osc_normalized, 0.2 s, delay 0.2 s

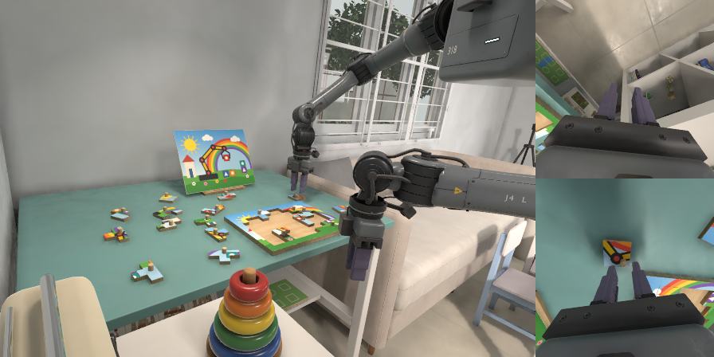R 369 -453 51, 0 0 -100, -84 55 0, 28. L 291 134 73, 0 0 -100, 0 100 0, 28. Base. Camera 482 690 408, 1 -96 -27, -100 -3 8

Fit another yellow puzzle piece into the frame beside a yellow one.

[0.001, 0.002, -0.009, 0.000, 0.000, 0.000, 0.41, 0.000, 0.000, 0.000, 0.000, 0.000, 0.000, 0.40, 0.000, 0.000, 0.000]
